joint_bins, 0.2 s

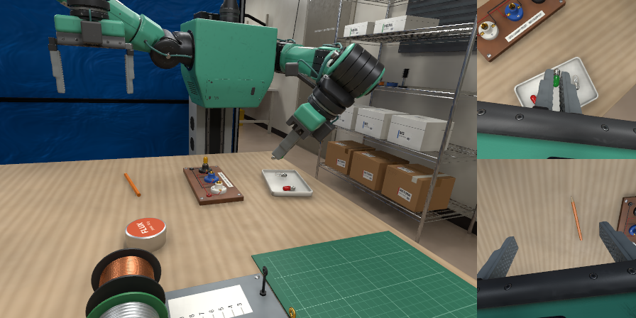R joints -21 119 19 106 115 -79 23, 505 -475 189, 0 0 -100, 0 100 0, 110. L joints 86 -12 -86 27 -61 98 -105, 663 -137 75, -48 -33 -81, -57 82 0, 9. Torso joints 588. Camera 1151 -478 241, -85 42 -30, 43 90 5

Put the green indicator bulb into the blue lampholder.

128 128 128 128 128 128 128 255 134 119 121 127 118 130 115 14 128
